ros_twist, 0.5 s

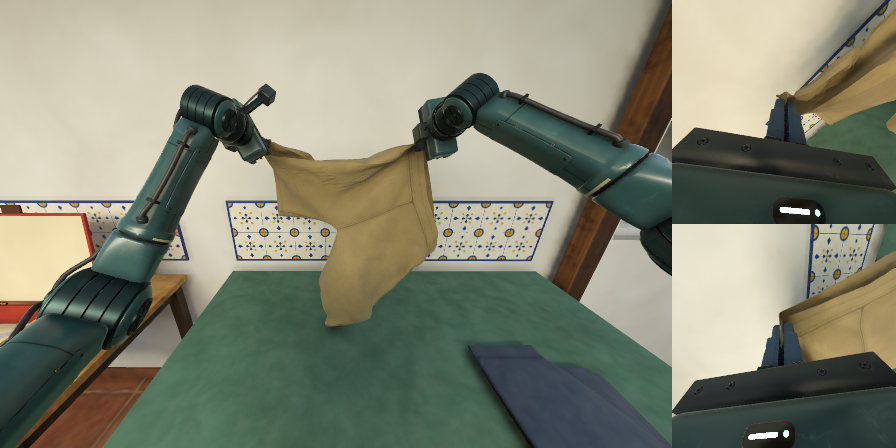R 724 -207 1387, 93 1 -36, -35 -18 -92, 3. L 709 179 1391, 96 -6 -26, -26 -48 -84, 3. Base. Head 0 22. Camera 122 0 1419, 93 0 -38, 0 -100 0

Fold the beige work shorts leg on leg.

right_twist: {linear: {x: -0.006, y: -0.004, z: 0.050}, angular: {x: -0.21, y: -0.07, z: 0.08}}
right_gripper: {position: 0.001}
left_twist: {linear: {x: -0.001, y: 0.006, z: -0.053}, angular: {x: -0.19, y: 0.02, z: 0.05}}
left_gripper: {position: 0.000}
cmd_vel: {linear: {x: 0.000, y: 0.000}, angular: {z: 0.000}}
head: {pan: 0.00, tilt: 0.00}
